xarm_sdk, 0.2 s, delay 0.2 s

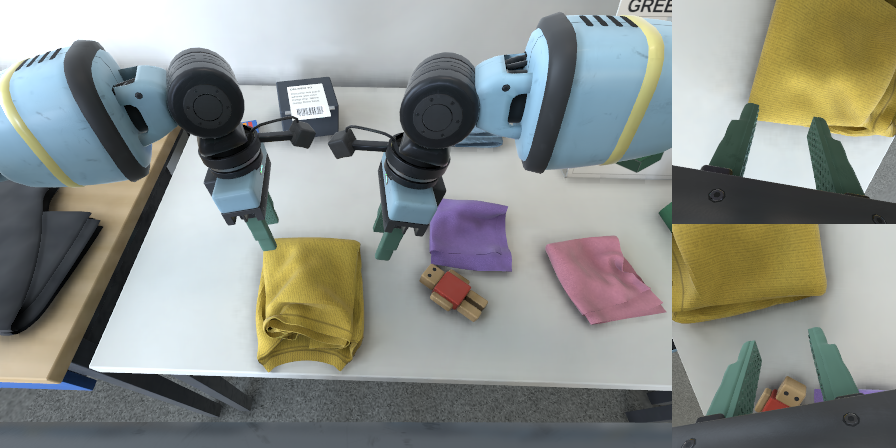R 457 -66 865, -12 16 -98, 99 -2 -12, 40. L 476 99 861, -13 -16 -98, -99 -7 14, 41. Base. Head 0 54. Camera 201 0 1258, 58 0 -81, 0 -100 0
right.set_servo_cartesian([457.3, -66.2, 865.4, -172.9, -9.0, 87.8])
right.set_gripper_position(309)
left.set_servo_cartesian([475.7, 98.5, 860.5, 172.0, -8.7, -84.8])
left.set_gripper_position(319)
base.move(0.0, 0.0, 0.0)
head.move(0.1, 54.4)

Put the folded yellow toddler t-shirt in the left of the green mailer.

right.set_servo_cartesian([477.6, -21.8, 845.6, -170.3, -11.2, 89.3])
left.set_servo_cartesian([483.2, 89.2, 846.4, 170.4, -11.0, -89.6])
base.move(0.1, -0.2, 0.0)
